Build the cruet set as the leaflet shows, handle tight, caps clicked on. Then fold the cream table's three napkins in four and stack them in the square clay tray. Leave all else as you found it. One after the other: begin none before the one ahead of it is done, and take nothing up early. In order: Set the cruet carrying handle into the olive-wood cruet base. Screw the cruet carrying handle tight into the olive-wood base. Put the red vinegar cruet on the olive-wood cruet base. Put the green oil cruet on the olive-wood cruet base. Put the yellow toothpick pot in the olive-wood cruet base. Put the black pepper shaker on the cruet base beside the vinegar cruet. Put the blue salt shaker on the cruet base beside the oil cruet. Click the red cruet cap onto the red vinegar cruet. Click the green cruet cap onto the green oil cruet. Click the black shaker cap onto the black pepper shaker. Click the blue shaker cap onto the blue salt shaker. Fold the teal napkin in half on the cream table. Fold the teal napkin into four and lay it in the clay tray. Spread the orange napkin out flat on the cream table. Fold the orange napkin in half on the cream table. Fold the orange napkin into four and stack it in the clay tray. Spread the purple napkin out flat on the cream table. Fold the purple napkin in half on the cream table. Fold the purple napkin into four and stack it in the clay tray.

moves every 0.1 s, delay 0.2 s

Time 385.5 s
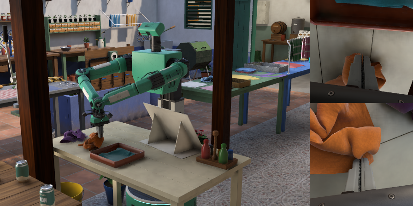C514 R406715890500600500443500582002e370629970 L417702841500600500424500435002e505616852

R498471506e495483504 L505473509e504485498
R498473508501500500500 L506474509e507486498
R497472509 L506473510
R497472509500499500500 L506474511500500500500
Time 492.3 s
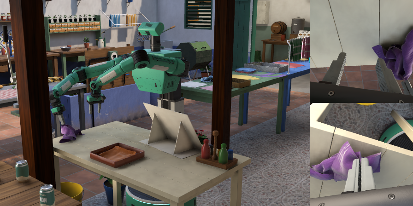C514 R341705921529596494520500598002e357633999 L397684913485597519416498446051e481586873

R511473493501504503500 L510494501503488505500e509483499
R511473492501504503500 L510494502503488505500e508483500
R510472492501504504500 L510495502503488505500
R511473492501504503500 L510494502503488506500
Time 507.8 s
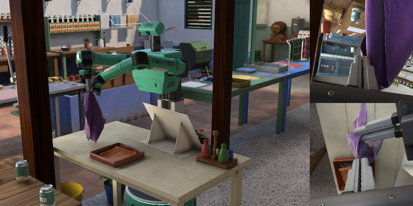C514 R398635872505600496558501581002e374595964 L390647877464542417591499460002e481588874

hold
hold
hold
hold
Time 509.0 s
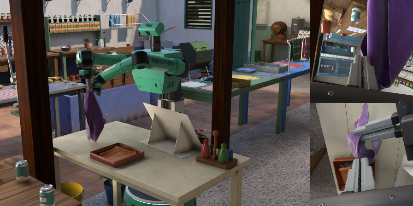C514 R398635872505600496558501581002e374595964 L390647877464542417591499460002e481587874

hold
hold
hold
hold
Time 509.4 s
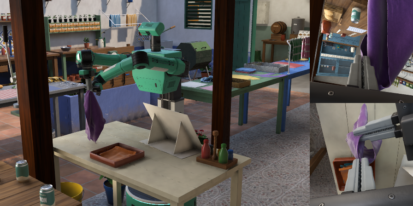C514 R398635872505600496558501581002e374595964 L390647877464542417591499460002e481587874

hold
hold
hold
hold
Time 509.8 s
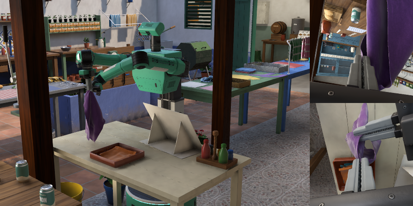C514 R398635872505600496558501581002e374595964 L390647877464542417591499460002e481587874

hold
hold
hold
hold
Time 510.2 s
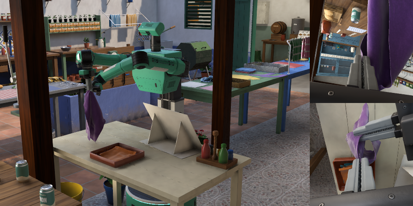C514 R398635872505600496558501581002e374595964 L390647877464542417591499460002e481587874

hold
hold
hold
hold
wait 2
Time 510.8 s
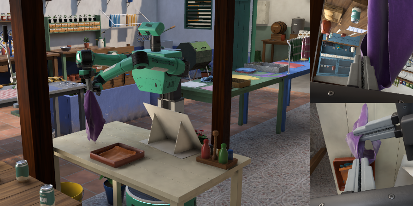C514 R398635872505600496558501581002e374595964 L390647877464542417591499460002e481587874

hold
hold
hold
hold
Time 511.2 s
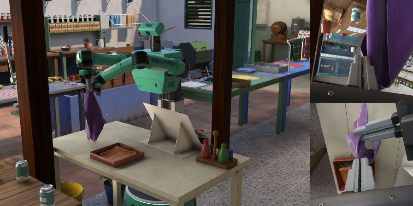C514 R398635872505600496558501581002e374595964 L390647877464542417591499460002e481587874

R501499500500500500513
R501498500
R502497501500499500522
R502494501
R501492500500500500500
R500491498 L502499502
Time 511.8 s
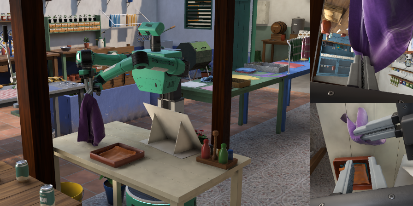C514 R397634872505600496558500582030e374595964 L390647877464542417591499460002e480587874

R497491497 L504499503
R493493497 L506498503501501500500
R488496497500499500500 L508497504502502499500
R482498496499498499500 L511497506504502498500
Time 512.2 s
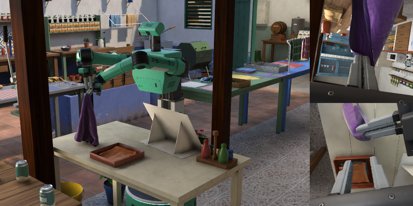C514 R397631871505600496557500582030e375593963 L390647877464542417591499460002e480587874

R476498495499497498500 L514497508505503498500
R472499496499497498500 L516496509505503498500
R472500497499497498500 L517496510505503497500e512494491
R473503503498498497500 L517496510506503497500e512493492
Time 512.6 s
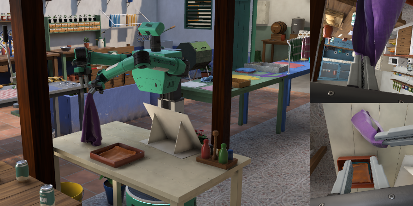C514 R389630869507600495555500583030e376593963 L394647880462547421590500456002e484586871

R475506510497498496500 L517495510506503497500
R477509517496499495500 L517495510506503497500
R481511520496499495500 L516495510506503497500
R483511522496499494500 L516494509506503497500
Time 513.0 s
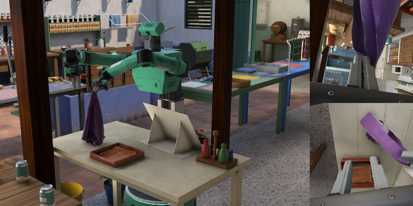C514 R379631869511599494553499585030e373596965 L400645883460554426588500453002e489583868

R484512521496499494500 L515493507505503497500
R483512521497499494500 L513491504505503497500
R484512521497499494500 L511491504506504496500
R484512522496500494500 L510489502506503496500
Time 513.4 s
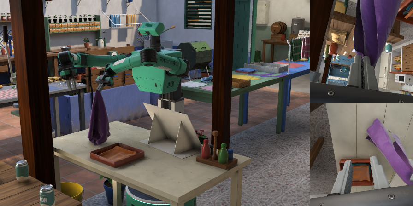C514 R369637878521597488551500586030e366602976 L407643887459562433586500448002e495581864

R485512522496499494500 L510489501505503496500
R488514522496499494500 L508487500505502496500e512493495
R494517521496500493500 L507487499505502496500
R502520520496500492500 L507486498506503496500
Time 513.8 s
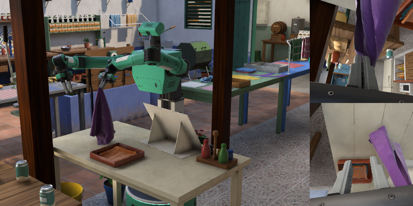C514 R361642887529594483550500587030e360608987 L411639888460570440583500444002e501580861

R508522519495500492500 L508486498506503496500
R512523517495501492500 L508486498505503496500
R514523516495501492500 L507486499505503496500
R514522516495501491500 L507485499505503496500
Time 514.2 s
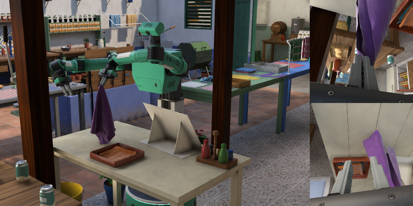C514 R361651895539589478550500587030e357615998 L413634888462577448581500441002e506577859

R514522516495501491500 L507485498505502496500
R514522516495501492500 L507486498505502496500
R514522516495500492500 L507486498506503496500
R514522517495500492500 L508486498506503496500
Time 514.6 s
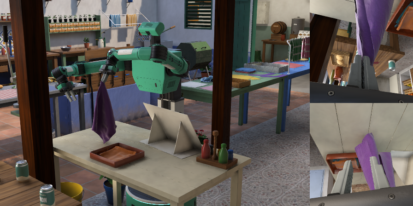C514 R366661902549582471551500586030e355624999 L416628887465582455578500438002e510576857

R513522516495501492500 L508486499505503496500
R512520515496501492500 L507487499504502496500e506496499
R511518514496501493500 L506488499504502496500e505496500
R509514510497500495500 L505490499503501497500
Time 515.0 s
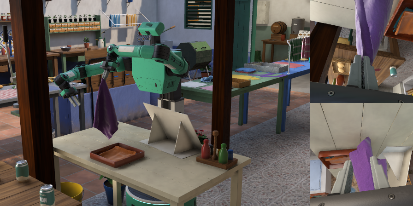C514 R370670908558574465552500585030e356632999 L418623886468587463576500435002e514575856

R507509507498500497500 L505493499502501498500
R505503503
hold
R501499500500500500500
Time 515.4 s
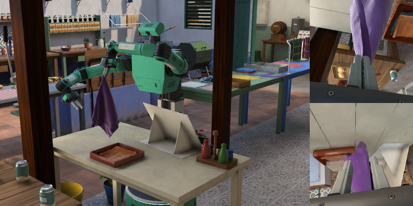C514 R374677913563567461552500585030e357636999 L420619886472590468574500433002e516573856

hold
hold
hold
hold
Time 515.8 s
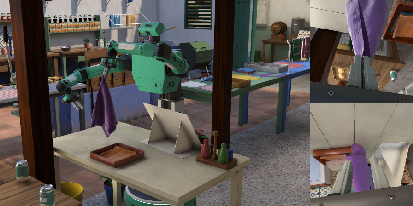C514 R374677913563567461552500585030e357637999 L420619886472591468574500433002e516573856

hold
hold
hold
hold
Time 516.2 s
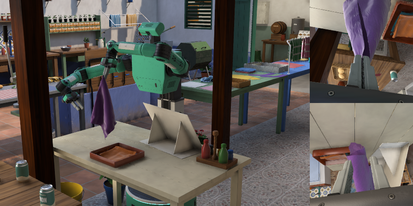C514 R374677913563567461552500585030e357637999 L420619886472591468574500433002e516573856

hold
hold
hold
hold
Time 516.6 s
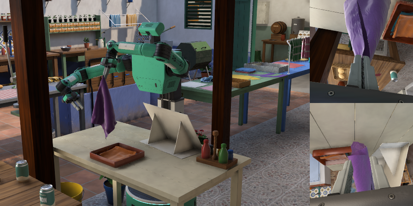C514 R374677913563567461552500585030e357637999 L420619886472591468574500433002e516573856

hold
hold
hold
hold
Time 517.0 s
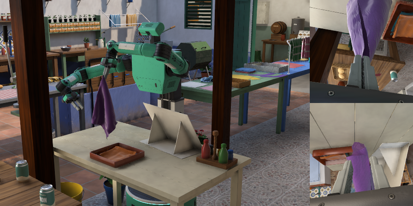C514 R374677913563567461552500585030e357637999 L420619886472591468574500433002e516573856

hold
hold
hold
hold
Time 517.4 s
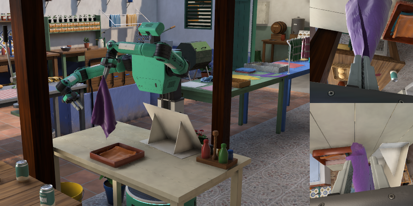C514 R374677913563567461552500585030e357637999 L420619886472591468574500433002e516573856

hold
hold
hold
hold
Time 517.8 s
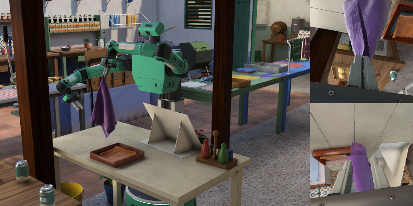C514 R374677913563567461552500585030e357637999 L420619886472591468574500433002e516573856

L501499500501497500500
L501499500502494500500
L501499501502490500500
L501499501502487500500
L501499500502485500500
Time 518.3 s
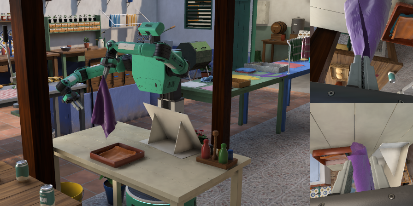C514 R374677913563567461552500585030e357637999 L420619886473591469577501436002e515573856

L501499500503484499500
L501499501503484499500
L501499501502483499500
L501499501502483499500e490496507
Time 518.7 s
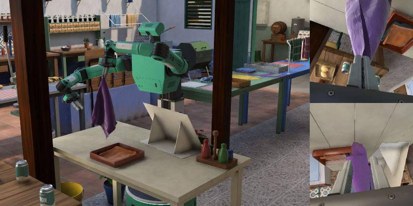C514 R374677913563567461552500585030e357637999 L419619886480592467588502453002e511573858

L501498501503484500500
L501498501503484500500
L501499501503484499500
L501499501503484499500
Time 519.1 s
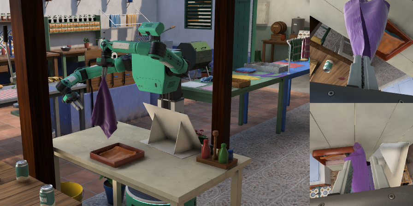C514 R374677913563567461552500585030e357637999 L419619886489594467597503476002e507571861

L501499502503484500500
L501499502502483500500
L501499502502484499500
L501499502503485499500e492499505
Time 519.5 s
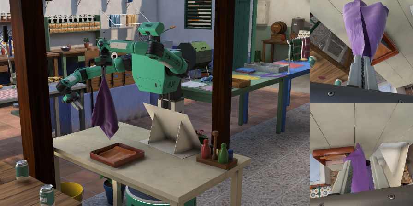C514 R374677913563567461552500585030e357637999 L418618887498595470600502499002e504571863

L501499501503487500500
L501498501502490500500
L501499501501493500500
L501499501500496500500
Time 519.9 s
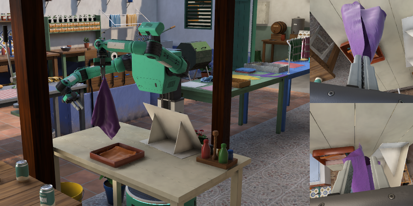C514 R374677913563567461552500585030e357636999 L418618887505597474598501521002e501570865

L502499500
hold
hold
hold
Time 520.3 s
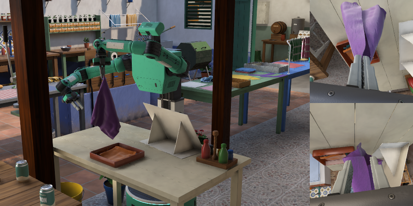C514 R374677913563567461552500585030e357637999 L418618888507597475596500528002e500570865

hold
hold
hold
hold
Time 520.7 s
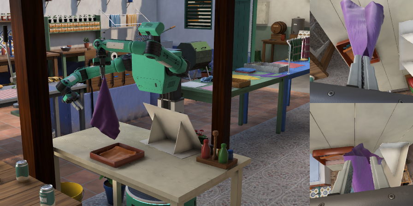C514 R374677913563567461552500585030e357637999 L418618888507597475596500527002e501570865

hold
hold
hold
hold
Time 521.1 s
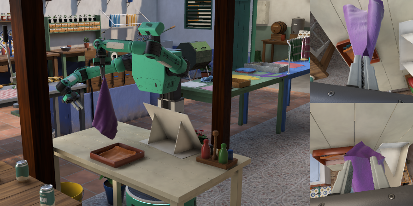C514 R374677913563567461552500585030e357637999 L418618888507597475596500527002e501570865

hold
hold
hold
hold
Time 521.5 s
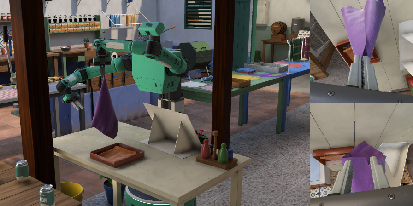C514 R374677913563567461552500585030e357637999 L418618888507597475596500527002e501570865

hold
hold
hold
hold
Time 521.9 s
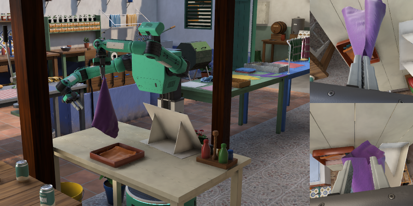C514 R374677913563567461552500585030e357637999 L418618888507597475596500527002e501570865

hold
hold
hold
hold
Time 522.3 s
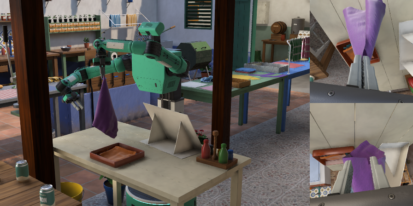C514 R374677913563567461552500585030e357637999 L418618888507597475596500527002e501570865

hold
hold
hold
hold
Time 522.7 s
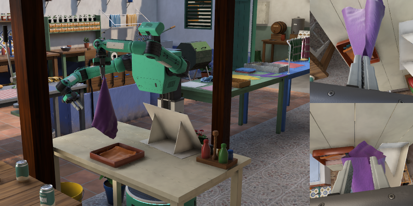C514 R374677913563567461552500585030e357637999 L418618888507597475596500527002e501570865

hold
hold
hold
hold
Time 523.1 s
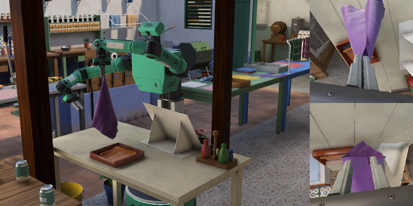C514 R374677913563567461552500585030e357637999 L418618888507597475596500527002e501570865

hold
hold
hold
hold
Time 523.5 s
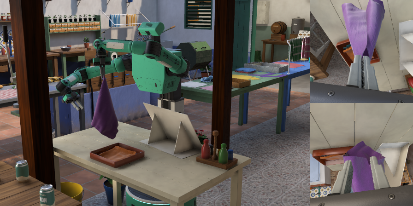C514 R374677913563567461552500585030e357637999 L418618888507597475596500527002e501570865

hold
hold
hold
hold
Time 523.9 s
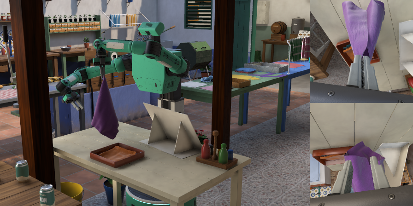C514 R374677913563567461552500585030e357637999 L418618888507597475596500527002e501570865

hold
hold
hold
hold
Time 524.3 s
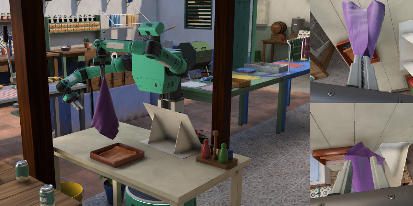C514 R374677913563567461552500585030e357637999 L418618888507597475596500527002e501570865

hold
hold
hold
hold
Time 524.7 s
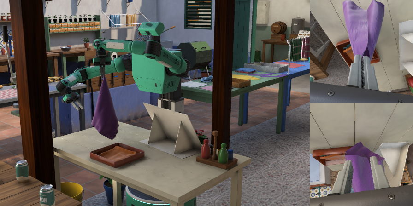C514 R374677913563567461552500585030e357637999 L418618888507597475596500527002e501570865

R505499500499503500500 L502499500501498500500
R509499499498506499500 L502499500501495500500
R513500498497509498500 L502499500501493501500
R515501498497511498503 L502499501501491501500
R517502497496513498500 L502500500502490501500
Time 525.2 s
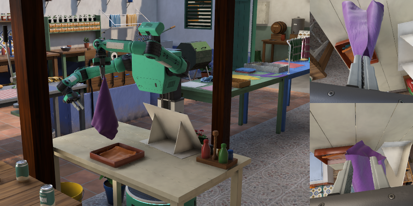C514 R375677913562566458556501583030e357637999 L418618887507597477595500531002e500571865

R518502497496514498500 L502500500502489501500
R519502496496514498500 L502500500502489502500
R518501497496514498500 L502499500502489502500e500495503
R518501497495514498500e501496512 L502499500502489501500
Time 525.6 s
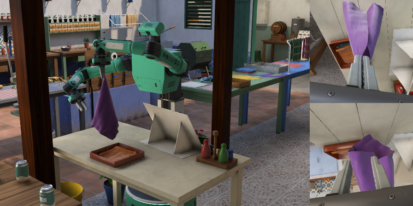C514 R382678912555562444570503572033e358638999 L418618888509598480590500544002e500571865

R518501498495514499503e501496510 L502498501503489501500
R517501497496514499500 L502499501503489502500
R517502497496514498500 L502500500502489502500
R517501497496514498500 L501499499502489501500
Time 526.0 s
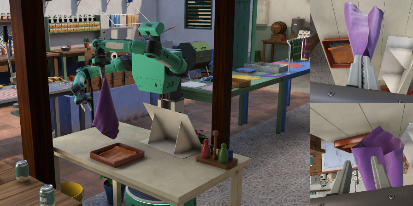C514 R388679910544556430583505556036e359636999 L418618888510598485582500557002e501570866

R519500497496513498500 L501499500502491501500
R522498494496508498500e508528499 L502499501501494501500
R520498493497503499500e518553500
R509499497498503499500e527563506 L502499500500499500500
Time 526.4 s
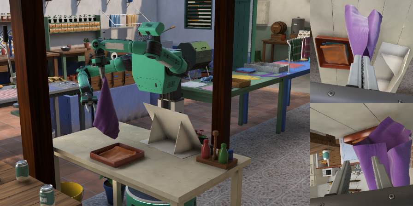C514 R395680909531551419592505538036e359636999 L418618888510599490572500569002e501570865

R497500504499506499500e531558511 L501499500500499500500
R497502505499506500500e527545508
R502501502499505500500e521533502 L502499500500499500500
R505499499499504500500e518527498
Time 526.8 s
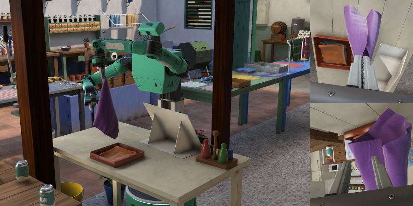C514 R399680908527548416594504532036e368658999 L418619888510599490570500571002e501570865

R508499498498505499503e525535496 L502499499500499500500
R512500497497508499500e550560492
R515501498496512499500e572574487
R516501499496515498500e583569484
